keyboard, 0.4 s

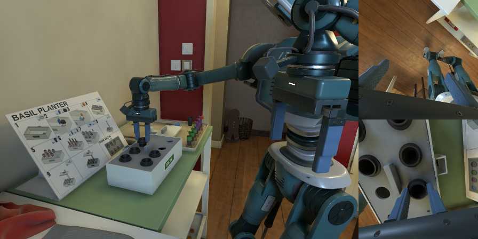R -146 331 811, 0 100 0, -94 0 34, 34. L 197 154 340, 0 100 1, -12 -1 99, 110. Base. Camera 447, 0 30 95, 100 0 0

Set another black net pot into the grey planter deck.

R> f13 x3
